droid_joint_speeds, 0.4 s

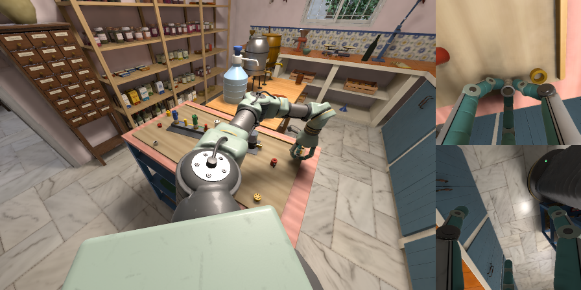R joints 109 70 -86 112 -127 137 84, 397 -381 268, 0 0 -100, 0 100 0, 142, tips 0 -82 147, 71 41 147, -71 41 147. L joints 80 60 -89 71 -122 97 40, 522 501 42, 0 0 -100, 51 86 0, 18, tips 0 17 146, 15 -9 146, -15 -8 146. Torso joints 358. Base. Head 80 43. Camera 40 82 578, 13 72 -68, 98 -18 0

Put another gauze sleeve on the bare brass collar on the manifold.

[0.00, 0.00, 0.00, 0.00, 0.00, 0.00, 0.00, 0.00, 0.000, 0.000, 0.000, 0.000, 0.000, 0.000, 0.000, 0.000, 0.000, 0.50, 0.07, -0.11, 0.11, -0.13, 0.53, -0.23, 0.98, 0.000, 0.000, 0.000, 0.000, 0.000, 0.000, 0.000, 0.000, 0.000, 0.000, 0.000, 0.000, 0.000, 0.00, 0.00]
